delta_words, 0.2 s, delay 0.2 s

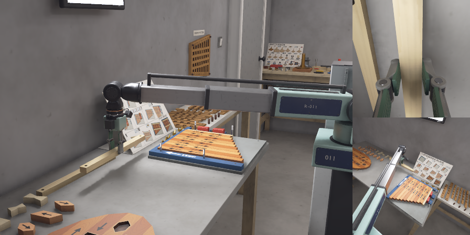R -233 495 1392, 0 100 0, 91 0 -42, 27. Base. Camera 1440, 0 26 97, 100 0 0

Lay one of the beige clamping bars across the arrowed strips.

R right 86 up 23 away 101 tipaway 0 close 10 B500500500
